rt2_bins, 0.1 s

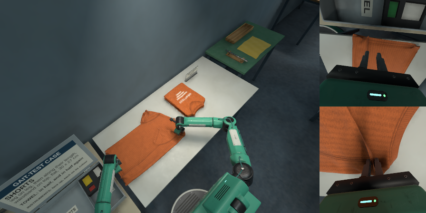R 619 -305 821, -1 -1 -100, 27 -96 1, 13. L 687 278 949, 1 1 -100, 100 -7 1, 24. Base. Camera 195 235 2240, 44 -35 -82, -67 -74 -4

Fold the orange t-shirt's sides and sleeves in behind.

0 128 128 128 128 128 128 196 128 128 128 128 128 128 200 128 128 128
